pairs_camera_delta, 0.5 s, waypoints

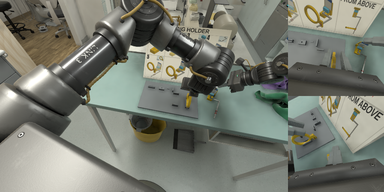R 367 -54 671, -61 17 77, 51 -66 55, 0. L 230 -36 626, 19 6 98, 95 23 -20, 28. Camera 547, 0 -65 -76

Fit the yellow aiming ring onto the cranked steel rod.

R: position x=+0 y=+4 z=+5 rotation rx=-0.5 ry=+0.3 rz=-0.2 grip=+1 | L: position x=-2 y=+7 z=+10 rotation rx=-0.5 ry=-3.4 rz=-3.0
